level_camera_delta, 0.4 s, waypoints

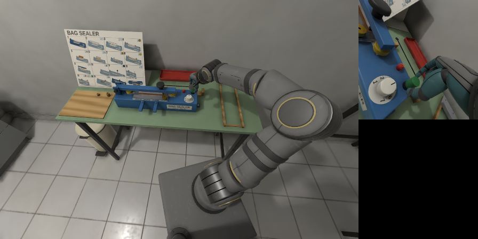R 72 493 540, 0 100 7, -35 -7 94, 18, tips 13 18 104, 13 61 105, 6 36 58. Base. Head -15 55. Camera 1377, 0 82 57, 100 0 0

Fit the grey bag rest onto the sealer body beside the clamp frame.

R500470500500500500501t500500501i500500500m500501504
